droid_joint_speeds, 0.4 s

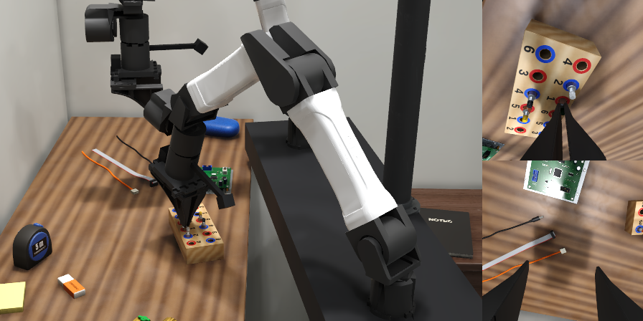R joints -3 15 94 70 89 -3, 359 -319 188, 1 1 -100, 1 100 1, 75. L joints 54 41 86 34 89 -2, 328 -75 55, 18 -27 -95, 83 56 0, 5. Camera 421 1232 784, -13 -90 -42, -99 15 0

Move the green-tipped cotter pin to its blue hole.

[0.00, 0.00, 0.00, 0.00, 0.00, 0.00, 0.00, 0.00, -0.05, -0.17, 0.26, 0.00, 0.00, 1.00]
